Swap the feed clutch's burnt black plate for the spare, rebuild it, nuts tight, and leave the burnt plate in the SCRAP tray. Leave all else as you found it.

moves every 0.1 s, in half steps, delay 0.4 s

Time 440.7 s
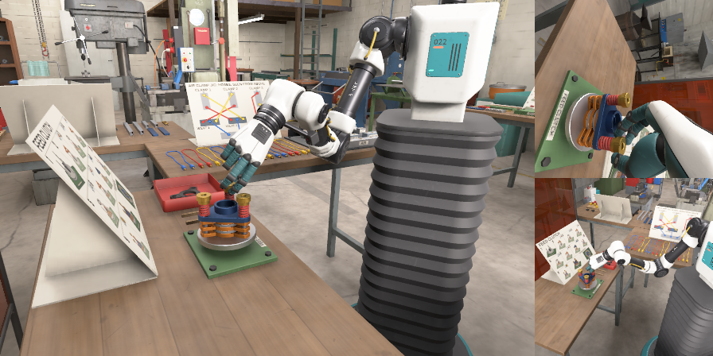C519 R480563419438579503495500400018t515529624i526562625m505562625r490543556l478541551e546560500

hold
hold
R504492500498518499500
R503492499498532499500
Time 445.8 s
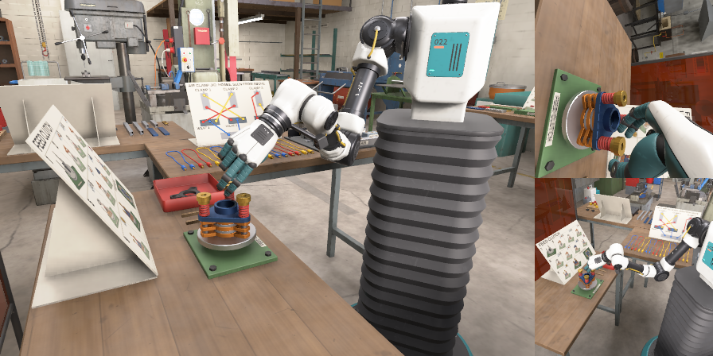C519 R480562419440579514478500403040t515520624i524574625m506574626r490540566l479539559e552560492

R502496507500460500500
R502496507500460500500
R502496505500460500500
R500498504501460498500
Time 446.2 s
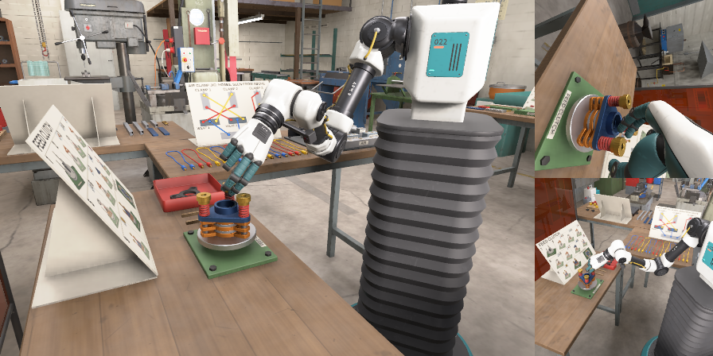C519 R480563419438579497506500400039t515520624i524574625m506574626r490540566l479539559e544560503

R500498504499462497500
R499496504498464499500
R501498503498476499500
hold
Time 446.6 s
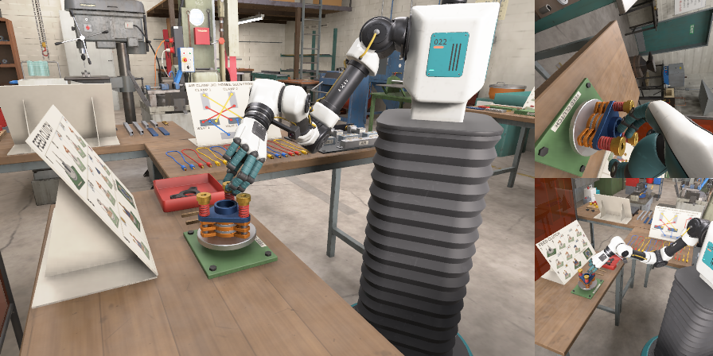C519 R481563420441578480533501406039t515520624i524574625m506574626r490540566l479539559e533556514

hold
hold
hold
hold
